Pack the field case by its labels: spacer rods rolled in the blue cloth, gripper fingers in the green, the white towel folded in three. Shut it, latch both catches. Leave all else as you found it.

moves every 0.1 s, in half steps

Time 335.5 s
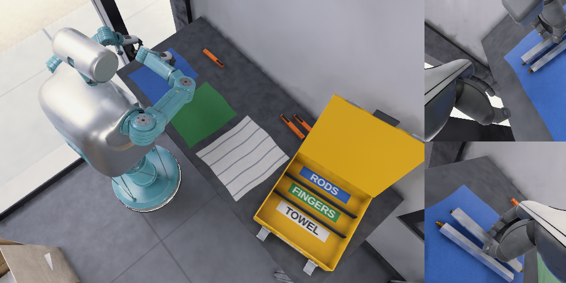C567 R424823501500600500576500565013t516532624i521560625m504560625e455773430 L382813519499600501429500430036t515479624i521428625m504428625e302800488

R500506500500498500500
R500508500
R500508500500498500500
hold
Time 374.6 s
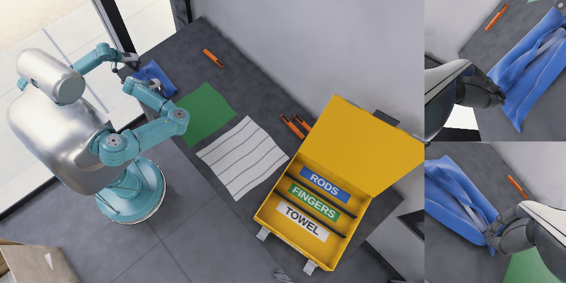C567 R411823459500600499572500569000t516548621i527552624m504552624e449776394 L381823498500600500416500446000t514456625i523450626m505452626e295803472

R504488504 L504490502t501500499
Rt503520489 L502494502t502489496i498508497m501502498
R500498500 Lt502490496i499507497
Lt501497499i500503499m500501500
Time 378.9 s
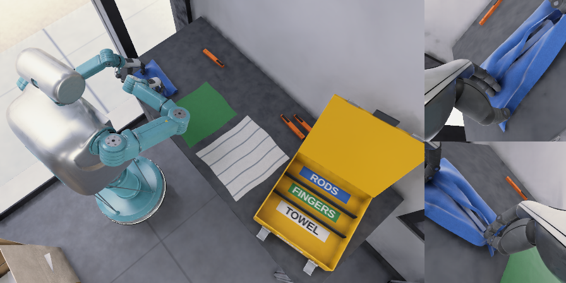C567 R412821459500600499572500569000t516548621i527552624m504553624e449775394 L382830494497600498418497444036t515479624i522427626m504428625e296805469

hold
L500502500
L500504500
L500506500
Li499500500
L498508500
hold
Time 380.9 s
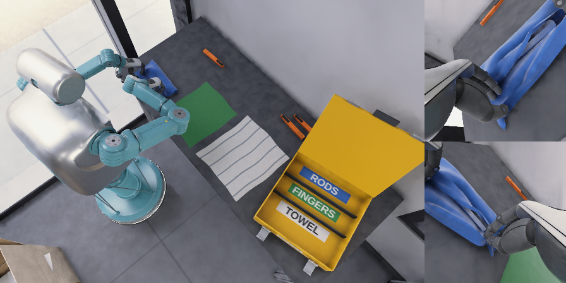C567 R412821459500600499572500569000t516548621i527552624m504553624e449775394 L382830495498600498418497443021t515472624i521435625m504436625e296805469

L500508500i500504500m500505500
L500508500t500496500i500504500m500505500
L500506500t500496500i500504500
L500508500i500504500m500505500
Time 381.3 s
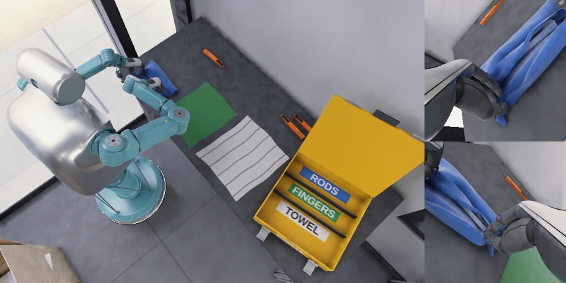C567 R412821459500600499572500569000t516548621i527552624m504553624e449775394 L383830495498600498418497443011t516467624i521441625m504442625e297805469

L500508500t500496500i500504500m500505500
L500508500t500496500i500504500m500505500
Lt500496500i500504500m500505500
Lt500496500i500503500m500505500
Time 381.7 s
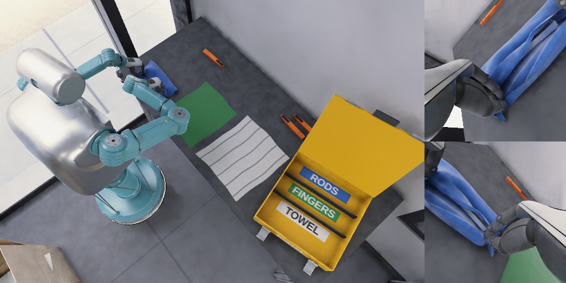C567 R412821459500600499572500569000t516548621i527552624m504553624e449775394 L383830496498600498418497443002t516464624i521445625m504448625e297805469

L498506500t499496500i500503500m500505500
Lt499496500i500503500m500504500
Lt500495500i500504500m500503500
Lt500494500i500504500
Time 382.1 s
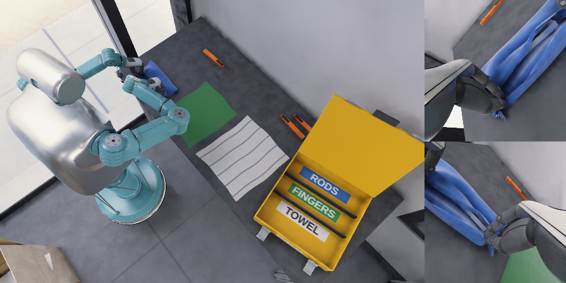C567 R412821459500600499572500569000t516548621i527552624m504553624e449775394 L383830496498600498418497443000t515461625i521448626m504451626e297805469

Lt500496500i500505499m500501500
Lt500492497m500503498
Lt501480492i499512495m501508496
Lt503470486i498519491m501511494
Lt503467484i497520490m502512494
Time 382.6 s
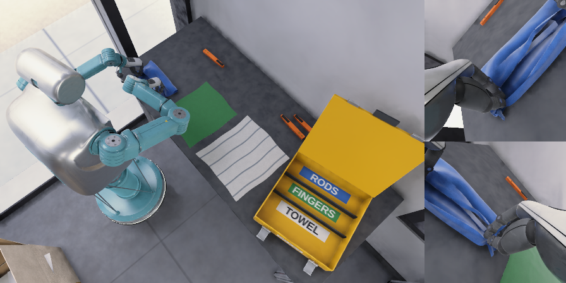C567 R412821459500600499572500569000t516548621i527552624m504553624e449775394 L383830496498600498418497443000t516460625i522450626m505452626e297805469

Li497520490m500511494
L498508500t503472486
hold
L498506500
L498502500
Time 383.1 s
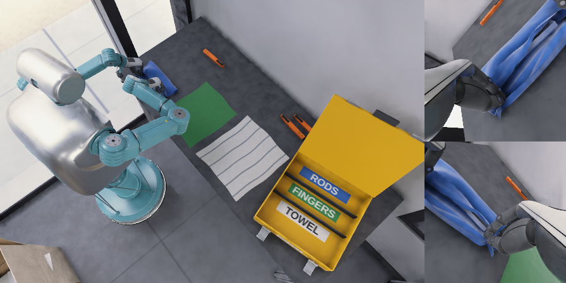C567 R412821459500600499572500569000t516548621i527552624m504553624e449775394 L383830496498600498418497443000t515455624i522451625m505455625e297805469

L498496500
L500490502
L502484502500502500500
L502482502
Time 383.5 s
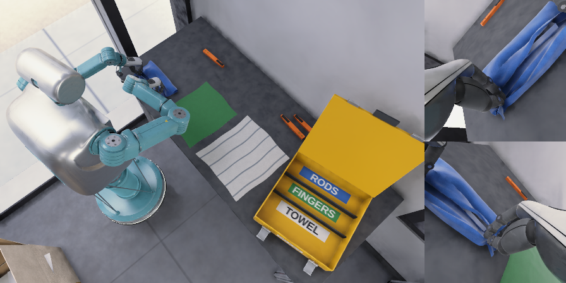C567 R412821459500600499572500569000t516548621i527552624m504553624e449775394 L383828496497600498418496443000t515455624i522451625m505455625e298805470

L502480504
L504482504
L506484502
L504486502
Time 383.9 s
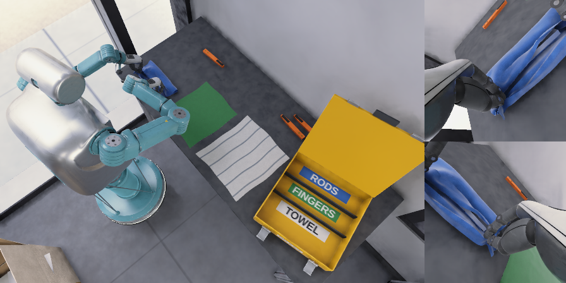C567 R412821459500600499572500569000t516548621i527552624m504553624e449775394 L384824496497600498417496444000t515455624i522451625m505455625e300804471

L504488502
L502490502
hold
hold
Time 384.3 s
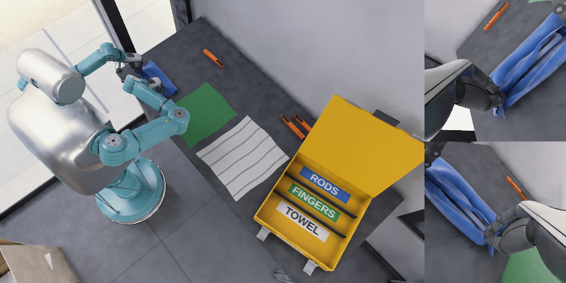C567 R412821459500600499572500569000t516548621i527552624m504553624e449775394 L385822497497600498417496444000t515455624i522451625m505455625e301803472

hold
hold
R504498502 L504496504
R508494504500500502500 L506492506
R512490509 L510488509
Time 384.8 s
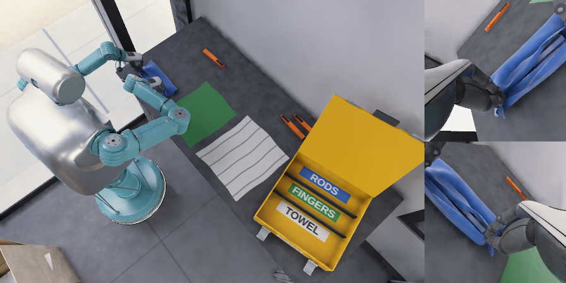C567 R413820460499600499572501569000t516548621i527552624m504553624e450775394 L385821498497600498417496444000t515455624i522451625m505455625e302803473

R514488509498500502500 L511486511
R515488511 L511484515502498500500
R517488511500500502500 L511484515
R517488511500500502500e508484500 L513486513
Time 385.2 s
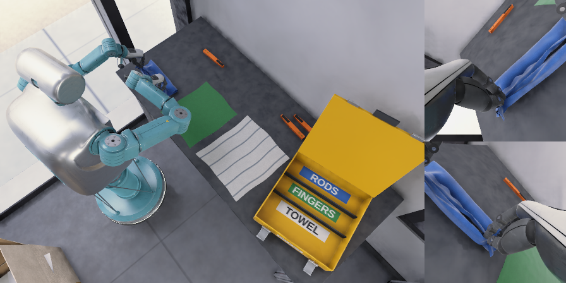C567 R417818462498600498572502569000t516548621i527552624m504553624e451773393 L388818501497600499418497443000t515455624i522451625m505455625e305801475

R515490511498500502500 L515488515
R515492513498500502500 L515490515498500502500
R517492515498500502500 L517492515
R519492515498500502500 L517492517500500502500
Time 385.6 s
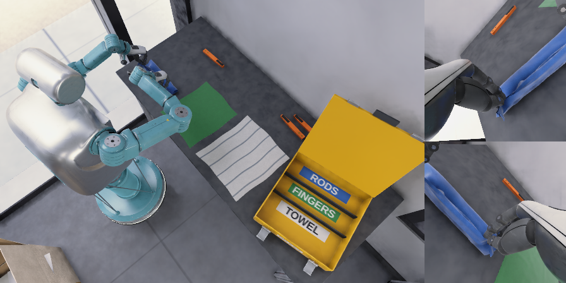C567 R420816465497600497572505569000t516548621i527552624m504553624e452771394 L392816504496600497418495443000t515455624i522451625m505455625e310799477

R519494515498500502500 L515494517500500502500
R519494515 L517494517498500502500
R517494515500500502500 L517494515498500502500
R515494513498500504500 L515494515500500502500
